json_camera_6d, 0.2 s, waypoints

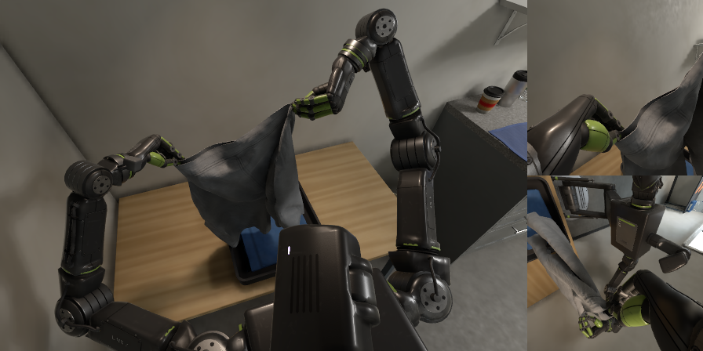R 83 -155 646, -89 24 39, 16 96 -21, 0, tips 14 45 123, 22 50 126, 4 50 126, -12 47 122, -27 48 109. L -222 -42 730, 57 27 78, 1 94 -33, 0, tips 12 -43 123, 21 -48 125, 4 -51 127, -12 -47 122, -27 -49 109. Base. Camera 1029, -4 -66 -75
{"right": {"position": [0.083, -0.155, 0.646], "rotation": [0.426, 0.123, 0.896, 0.163, 0.964, -0.210], "gripper": 0.000, "thumb": [0.014, 0.045, 0.123], "index": [0.022, 0.050, 0.126], "middle": [0.004, 0.050, 0.126], "ring": [-0.012, 0.047, 0.122], "little": [-0.027, 0.048, 0.109]}, "left": {"position": [-0.222, -0.042, 0.730], "rotation": [0.823, -0.194, -0.534, 0.009, 0.944, -0.329], "gripper": 0.000, "thumb": [0.012, -0.043, 0.123], "index": [0.021, -0.048, 0.125], "middle": [0.004, -0.051, 0.127], "ring": [-0.012, -0.047, 0.122], "little": [-0.027, -0.049, 0.109]}, "base": [0.000, 0.000, 0.000]}

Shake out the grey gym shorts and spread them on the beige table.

{"right": {"position": [0.098, -0.161, 0.659], "rotation": [0.469, -0.056, 0.882, 0.146, 0.989, -0.015], "gripper": 0.000, "thumb": [0.021, 0.084, 0.097], "index": [0.018, 0.024, 0.111], "middle": [0.005, 0.036, 0.118], "ring": [-0.012, 0.047, 0.122], "little": [-0.027, 0.048, 0.109]}, "left": {"position": [-0.222, -0.053, 0.712], "rotation": [0.888, -0.158, -0.433, 0.046, 0.965, -0.257], "gripper": 0.000, "thumb": [0.022, -0.084, 0.096], "index": [0.018, -0.024, 0.110], "middle": [0.005, -0.034, 0.117], "ring": [-0.012, -0.048, 0.122], "little": [-0.027, -0.049, 0.109]}, "base": [0.000, 0.000, 0.000]}
